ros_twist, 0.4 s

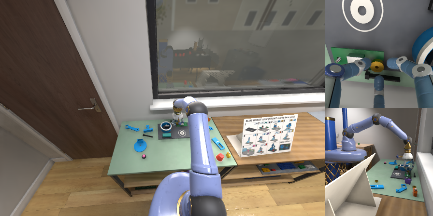R 668 -43 857, 9 -9 -99, 47 88 -3, 31, tips 0 -23 147, 21 12 146, -20 12 146. Base. Camera 24 144 1623, 75 -6 -66, -8 -100 0

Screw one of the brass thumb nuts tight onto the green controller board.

twist: {linear: {x: 0.004, y: -0.002, z: 0.001}, angular: {x: -0.02, y: 0.09, z: 2.07}}
gripper: {position: 0.031}
thumb: {thumb_x: 0.000, thumb_y: 0.000, thumb_z: 0.000}
index: {index_x: 0.000, index_y: 0.000, index_z: 0.000}
middle: {middle_x: 0.000, middle_y: 0.000, middle_z: 0.000}
cmd_vel: {linear: {x: 0.000, y: 0.000}, angular: {z: 0.000}}
